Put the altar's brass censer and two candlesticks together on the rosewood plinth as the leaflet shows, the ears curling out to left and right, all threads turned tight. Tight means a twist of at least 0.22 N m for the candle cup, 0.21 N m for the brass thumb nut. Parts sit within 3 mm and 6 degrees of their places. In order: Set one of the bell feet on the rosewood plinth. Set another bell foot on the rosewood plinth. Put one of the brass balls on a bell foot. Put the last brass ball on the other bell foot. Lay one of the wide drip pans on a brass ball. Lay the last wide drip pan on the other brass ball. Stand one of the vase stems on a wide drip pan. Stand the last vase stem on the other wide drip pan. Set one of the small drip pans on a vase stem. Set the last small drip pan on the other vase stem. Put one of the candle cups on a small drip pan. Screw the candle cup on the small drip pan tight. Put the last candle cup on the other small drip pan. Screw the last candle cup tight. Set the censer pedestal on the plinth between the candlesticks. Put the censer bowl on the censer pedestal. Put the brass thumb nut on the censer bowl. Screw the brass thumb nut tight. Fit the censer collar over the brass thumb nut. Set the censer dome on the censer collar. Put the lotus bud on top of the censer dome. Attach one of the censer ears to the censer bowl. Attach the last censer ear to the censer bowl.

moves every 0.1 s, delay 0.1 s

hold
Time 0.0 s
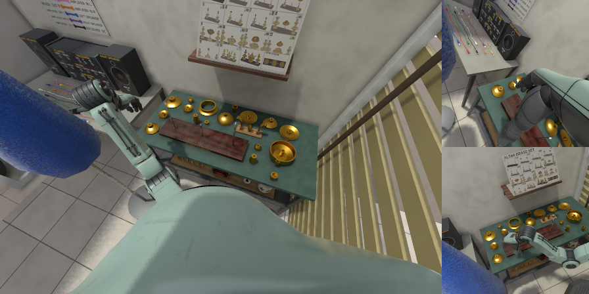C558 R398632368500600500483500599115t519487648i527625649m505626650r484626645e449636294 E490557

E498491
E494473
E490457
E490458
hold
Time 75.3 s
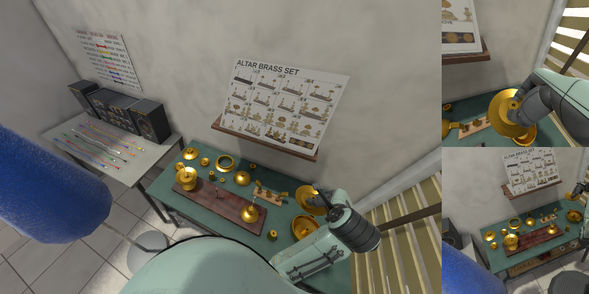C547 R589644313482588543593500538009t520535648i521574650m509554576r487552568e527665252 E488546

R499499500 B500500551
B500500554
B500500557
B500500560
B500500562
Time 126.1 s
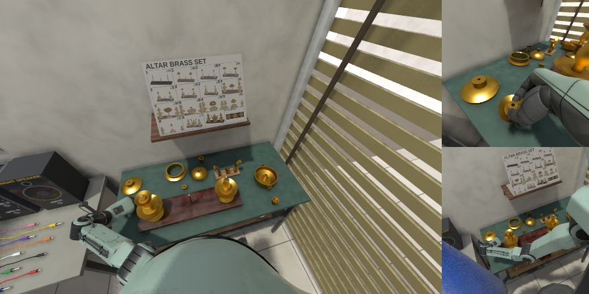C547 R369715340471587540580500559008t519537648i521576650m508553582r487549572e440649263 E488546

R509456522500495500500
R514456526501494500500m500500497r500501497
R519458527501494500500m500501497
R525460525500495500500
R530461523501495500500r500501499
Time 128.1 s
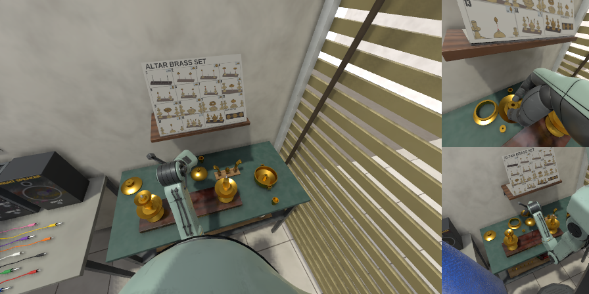C547 R453653361459587528556500583009t519537648i521576650m508554576r487552568e486666262 E488546

R552494494500497500500
R551495494500497500500
R549496493500497499500
R549497493500497499500
R548500494500496500500
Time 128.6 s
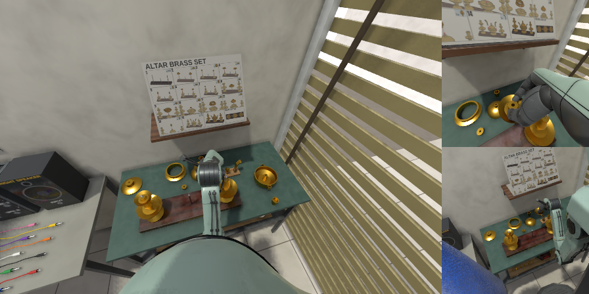C547 R481650357457587525550500587009t519537648i521576650m508554576r487552568e495668258 E488546

R548503494500496500500
R545506494500496499500
R540510494500496499500
R529512496500497500500
R516511498500498500500
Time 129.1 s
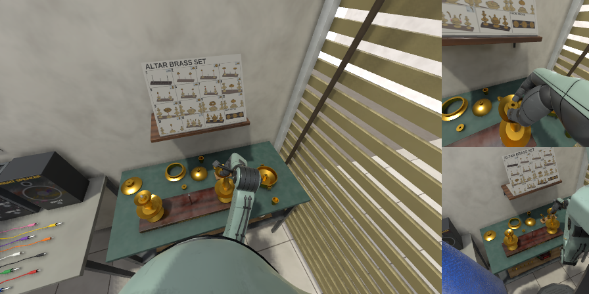C547 R505654353455587521543500590009t519537648i521576650m508554576r487552568e502668256 E488546

R506508499
hold
hold
hold
hold
hold
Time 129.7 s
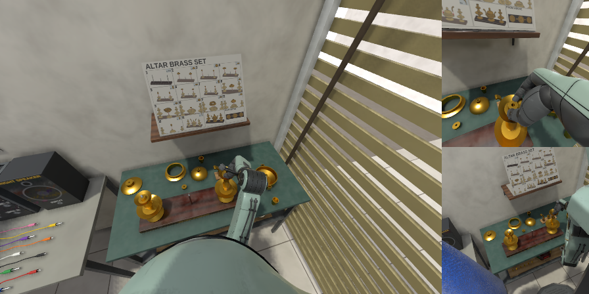C547 R508657353454587521542500591009t519537648i521576650m508554576r487552568e503669254 E488546

R500501500
R500503500
R500504500
R500504500
R500504500
R500505500
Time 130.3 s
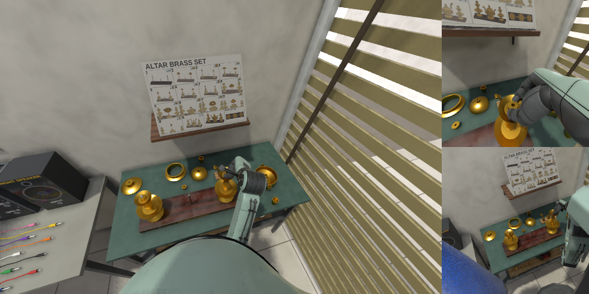C547 R508658353454587521542500591009t519537648i521576650m508554576r487552568e502669253 E488546

R500505500
R500505500
R500503499
R500501499
hold
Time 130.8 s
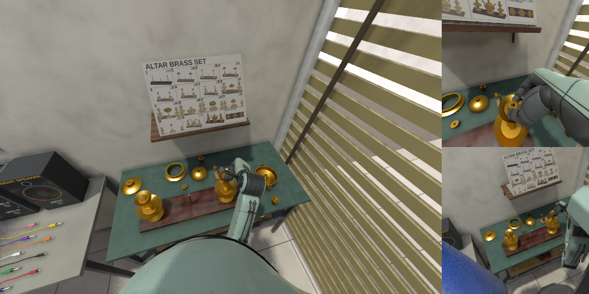C547 R508661353454587521542500591009t519537648i521576650m508554576r487552568e502669251 E488546

R500500500
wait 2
R500505500
R500511500
R500513499
R500513499
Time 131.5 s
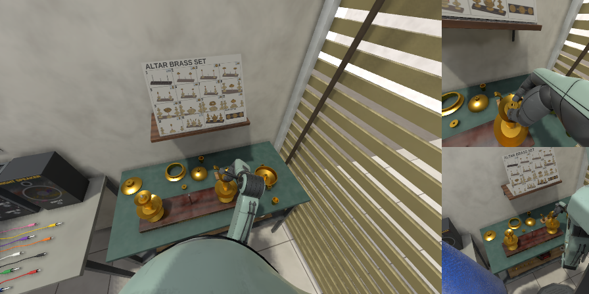C547 R508664353454587521542500591009t519537648i521576650m508554576r487552568e501669249 E488546

R500510500
R500506500
hold
hold
hold
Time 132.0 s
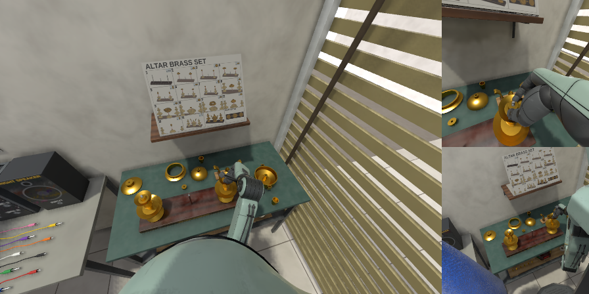C547 R508668353454587521542500591009t519537648i521576650m508554576r487552568e500670246 E488546

R500501500t501508498i501493498
Rt500501500i500499500
Rt500499500i500501500
hold
Rt500499500i500501500
R501499499t500499500
R505495497t500495500i499505500m500500501r500500501
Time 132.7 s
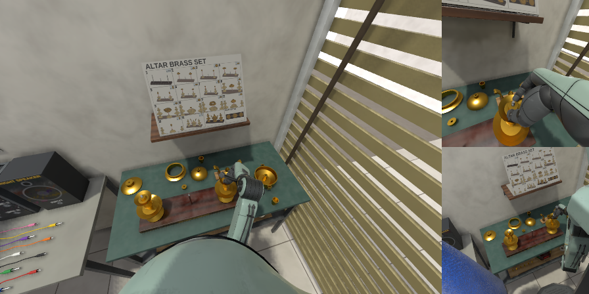C547 R508668353454587521542500591012t519535649i521578650m508554576r487552568e500670246 E488546

R511491495t501491500i499509500m500501504r500498505
R518487492500501500500t501488500i499511500m500500506r500499506
R524486489499503499500t500488500i499511500m500499505r500499506
R531492486499508498500t500492500i500507500m500498509r500499506
R537501484499513498500i500503500r500499505
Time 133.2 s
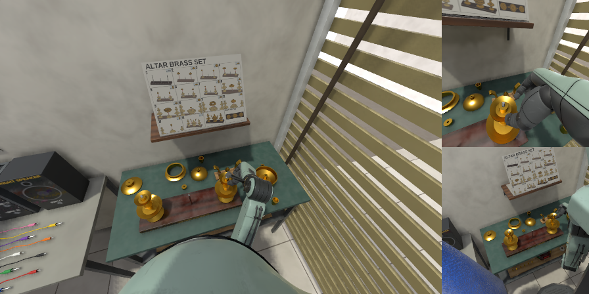C547 R515663349455587522544500590030t520523649i519590650m508554581r487550573e502669248 E488546

R540510482498515498500m500500506r500499504
R542517483498515498500
R542522485498513497500m500500501
R541525486498512497500r500500501
R540526488498511497500
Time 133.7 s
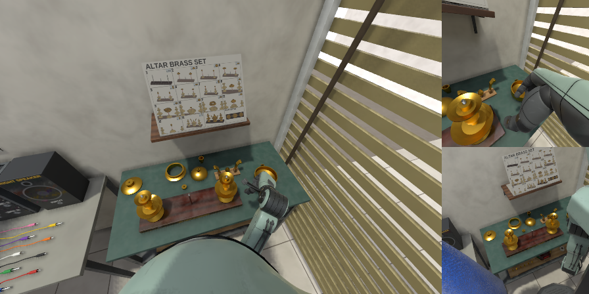C547 R538669341465589530565500576035t519519649i519594650m508553589r487549579e500670242 E488546

R539528488497510497500
R539530490497509498500
R539531491498508498500
R539531493498508497500
R538531494498508497500
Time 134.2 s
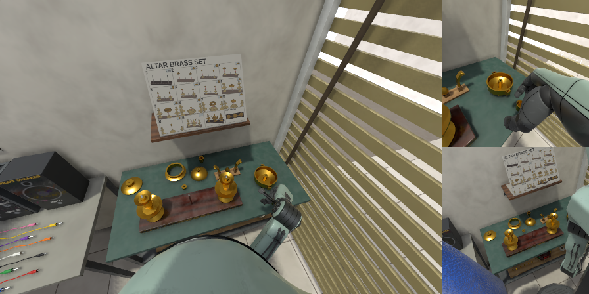C547 R560684335473591532577501563035t519519649i519594650m508552589r487549580e499670240 E488546

R537532496497509497500
R535532498497510497500
R529530502497510497500
R521526505498509498500
R511518507499507498500
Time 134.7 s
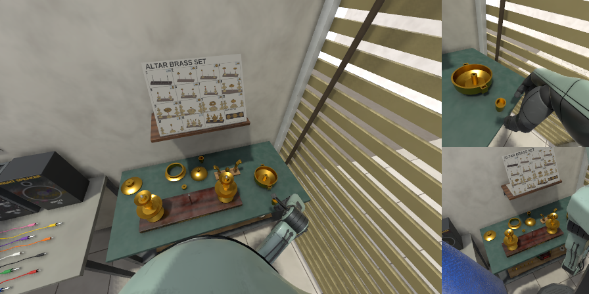C547 R580701333481593531587501550035t519519649i519594650m508552589r487549580e502670243 E488546

R503510506499504498500
R499504504
hold
hold
hold
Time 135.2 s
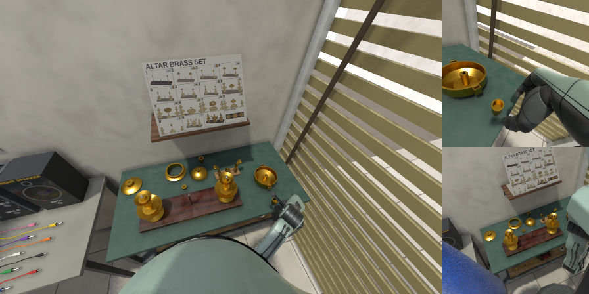C547 R583707336485594531590500544035t519519649i519594650m508552589r487549580e503670244 E488546

hold
R496506506500501500500t500504500i500496500
R493513513t500505500i500495500
R492515516t500505500i500495500
R492514514t500504500i500494500
R493511512t500504500i500494500
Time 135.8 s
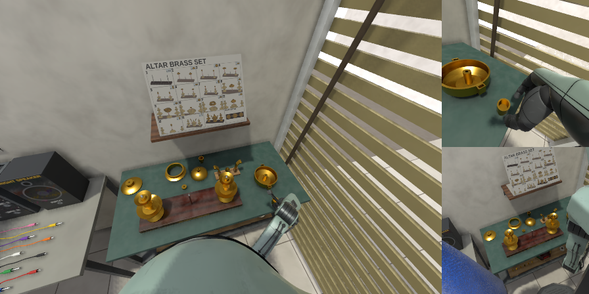C547 R581711340485594531590500543029t520523649i520589650m508552589r487549580e503669245 E488546

R495508509t500504500i500494500
R497506506t500504500i501494500
R498504504t500504500i501494500
Rt500505500i501494500
Rt500505500i500499500
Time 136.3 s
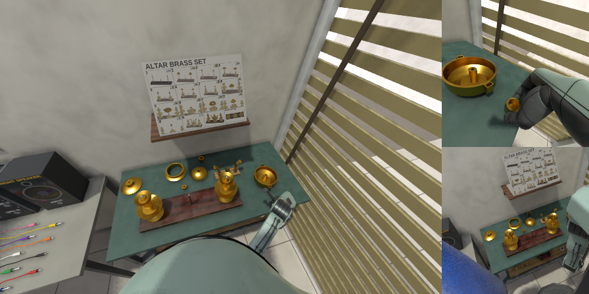C547 R578716345485594531590500543019t520528649i520581650m508552589r487549580e504669246 E488546

Rt500504499i500495499
Rt500510498i501488497m500500497r500500497
Rt501516496i502481495m500500496r500500496
Rt502517495i503481494
Rt502519495i503480494m500500496r500500497
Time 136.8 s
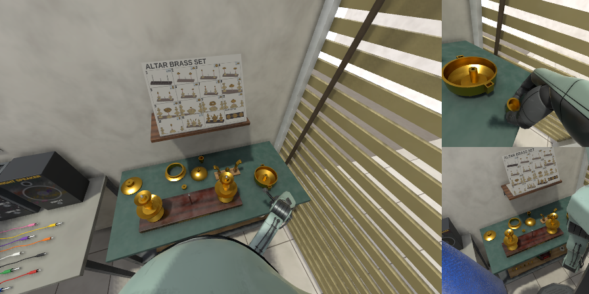C547 R578716345485594531590500543016t519530649i520579650m508552587r487549577e504669246 E488546

Rm500500496r500500497
R500499500i503481495m500500496r500500497
R500496500m500500496r500500497
R500493500m500500496r500501497
R500494500
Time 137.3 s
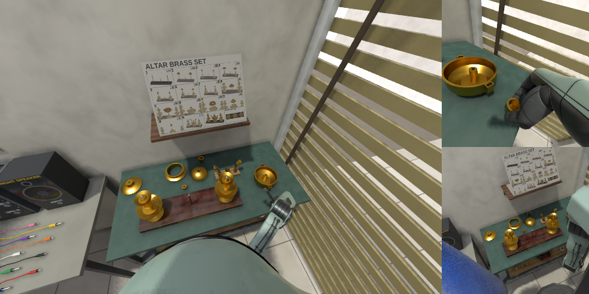C547 R578715345485594531590500543016t519530649i520578650m508553581r487549573e504669246 E488546

Rm500501497r500501497
hold
hold
R500497500m500501499r500501498
R500490500e500491500
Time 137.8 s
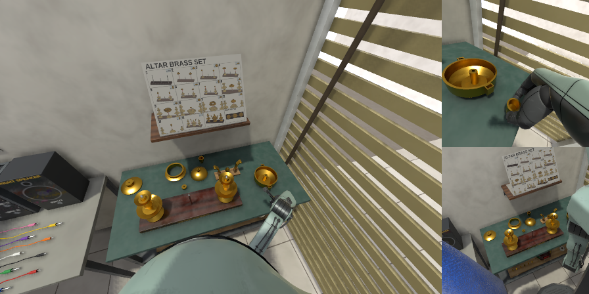C547 R578714345485594531590500543016t519530649i520578650m508554577r487550569e504669246 E488546

R500483500e500482500
R500480500e500478500
R500483500e500482500
R500490500e500490500
hold
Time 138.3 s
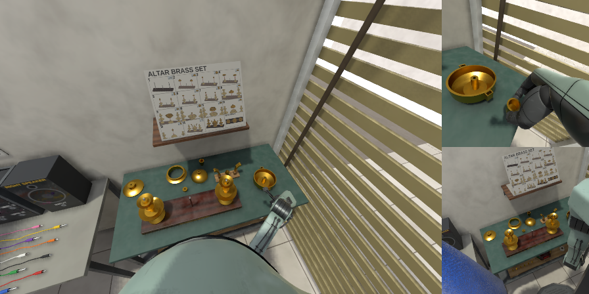C547 R578714345485594531590500543017t519530649i520578650m508554576r487551567e504669246 E488546

hold
hold
hold
R494493500500499500500
R486486501500498500500
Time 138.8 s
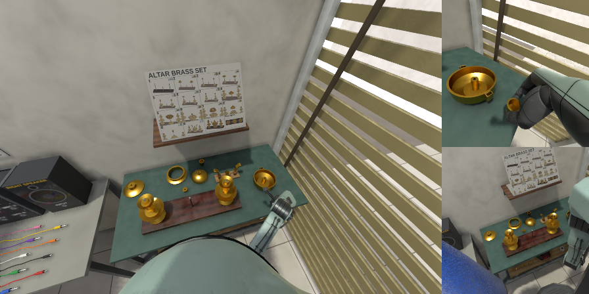C547 R578714345485594531590500544017t519530649i520578650m508554576r487551567e504669246 E488546

R477478502500496500500
R469472503500495500500
R464467505500492500500
R462465506500490501500
R463464507500489501500
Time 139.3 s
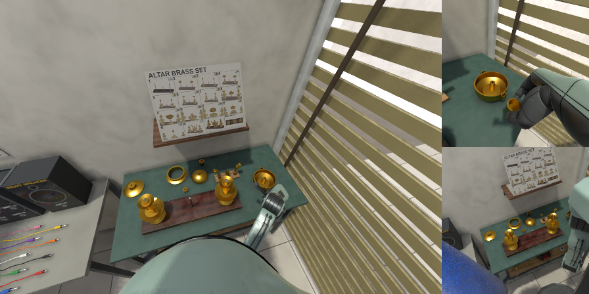C547 R562699347483594529585499553017t519530649i520578650m508554576r487551567e500670243 E488546

R465462507500488501500
R466459506500488501500
R466458505500488501500
R466459504500488501500
R466459504499489501500
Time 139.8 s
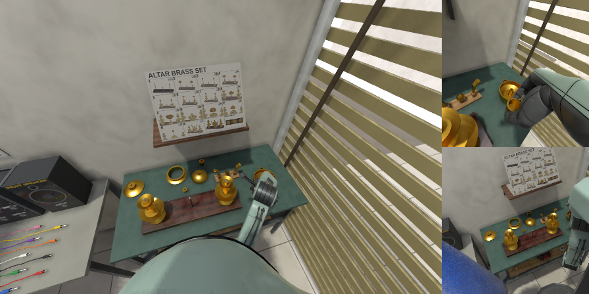C547 R542678349477594525572499569017t519530649i521578650m508554576r487551567e501670246 E488546

R464461505499489501500
R461464506500488501500
R457470506500487501500
R455478506500486501500
R458490506500486501500
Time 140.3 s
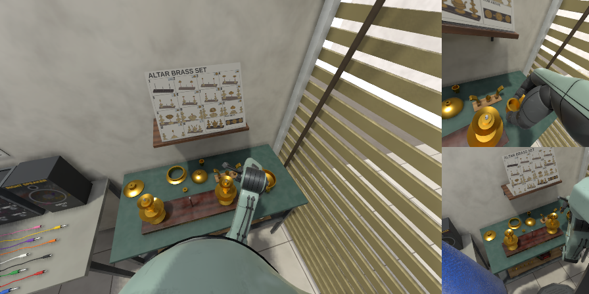C547 R521659352472594519555499583017t519530649i521578650m508554576r487551567e503668255 E488546

R465501505499488501500
R478507504499492501500
R490508503500495501500
R497505501
hold
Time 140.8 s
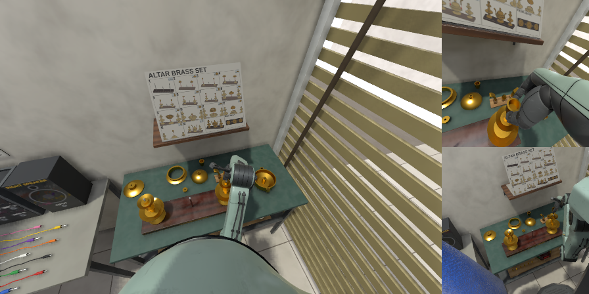C547 R508660354470594514542500591017t519530649i521578650m508554576r487551567e502668257 E488546

hold
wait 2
R500501500
R500503499
R500504499t503519495r500501500
R500505500
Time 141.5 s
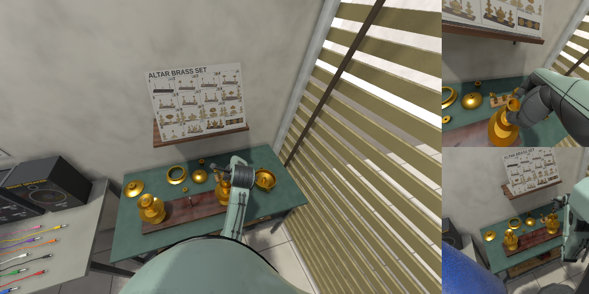C547 R507661354469594514541500591017t519530649i520578650m508554576r487551567e501668256 E488546

R500504500
R500504500
R500504500
R500505500
R500505500
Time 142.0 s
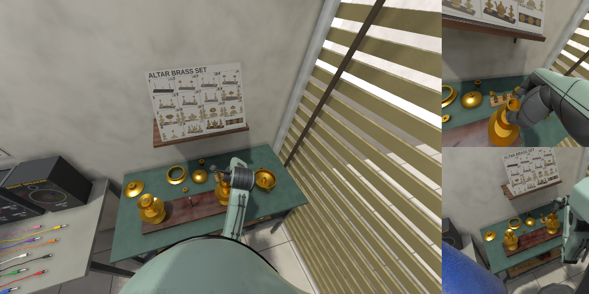C547 R507664354469594514541500591016t520531649i520578650m508554576r487552567e501669254 E488546

R500505499
R500503499
R499501499
hold
hold
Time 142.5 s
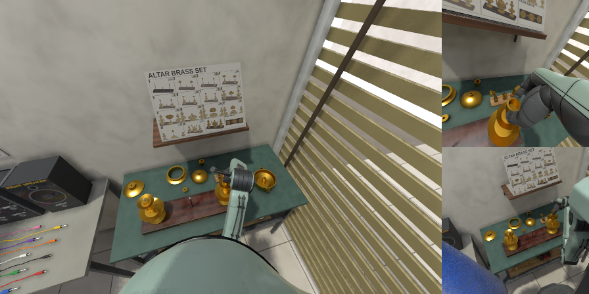C547 R507666354469594514541500591016t520531648i520579651m508554576r487552567e500669252 E488546

Rt501509498i501490497
R499499499t500499500i500499500
Ri500501500
R498499498t500499500
R491498495t500499500
R486497491t500498500i500499500
R495498488t500495500i500500499m500500501r500500501
R508499486t500495500i500498498m500499506r500498505
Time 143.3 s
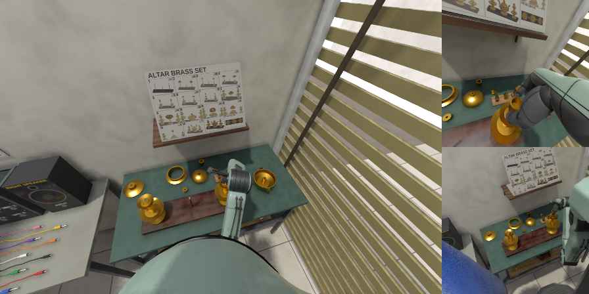C547 R504665352469594514541500591023t519529648i519589652m508554576r487552567e499669251 E488546

R513500483500500501500t500497500i500493497m500500507r500499506
R513499483t500500501i500488497m500500507r500499506
R514500493t500501500i502484497m500500506r500499506
R513501504i502486498m500499505r500498505
R508501507i501494500m500499505r500498505
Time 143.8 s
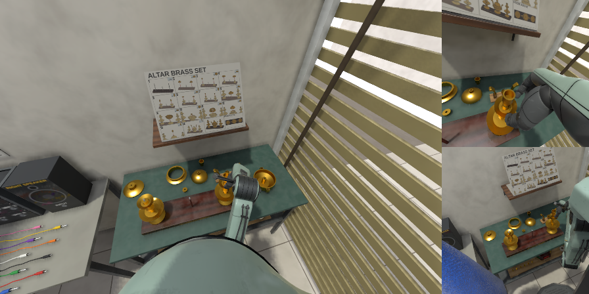C547 R510665347468594514541500591026t519526649i520587649m508554585r487550575e499669248 E488546

Ri499502502m500500502
Ri499504502m500500502
hold
hold
Ri500501500
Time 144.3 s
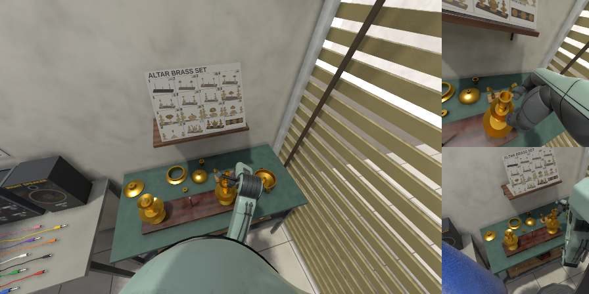C547 R513665348468594514541500591024t519526648i520585650m508553589r487548580e500669249 E488546

hold
hold
hold
hold
R497499514
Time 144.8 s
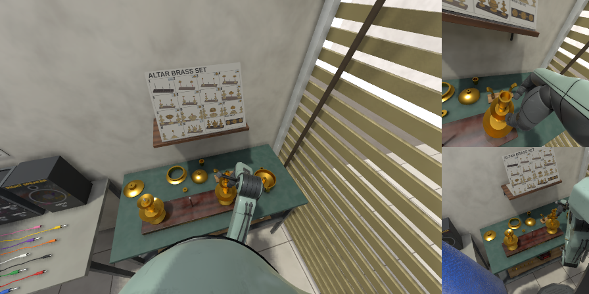C547 R513665348468594514541500591024t519526648i520586650m508553590r487548580e501669249 E488546

R494499527
R489500525
R485500516
R485499514t504505500
R486499515t506510500
